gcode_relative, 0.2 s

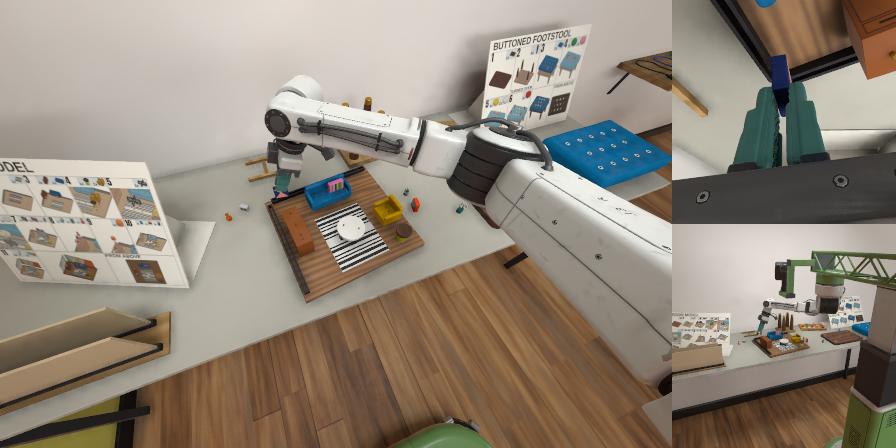R 947 164 104, 4 35 -94, -99 13 0, 11. Base. Head -20 57. Camera 508 171 559, 51 -18 -84, -34 -94 0

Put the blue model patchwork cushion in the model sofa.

G91 G1 X0.0 Y0.0 Z0.0 A0.0 B0.0 C0.0 S6.1
